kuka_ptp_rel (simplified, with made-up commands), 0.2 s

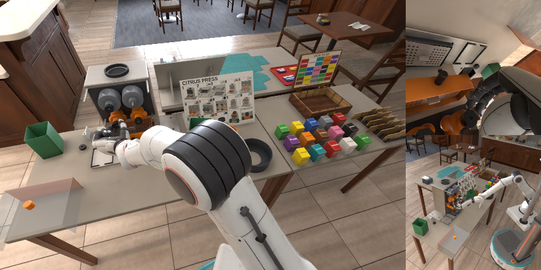R joints -66 39 97 10 -28 -119, 445 741 229, 81 58 1, -44 63 -65, 39, tips 21 37 176, 33 97 178, 9 97 178, -14 57 93, -30 55 85. Torso joints 501. Base. Camera 15 186 827, 63 23 -74, 34 -94 0

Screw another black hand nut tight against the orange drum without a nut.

GRIP(35.1)
SET_thumb({thumb_x 0.0, thumb_y 2.5, thumb_z 0.1})
SET_index({index_x 0.0, index_y -4.5, index_z 0.0})
SET_middle({middle_x 0.0, middle_y -3.9, middle_z 0.1})
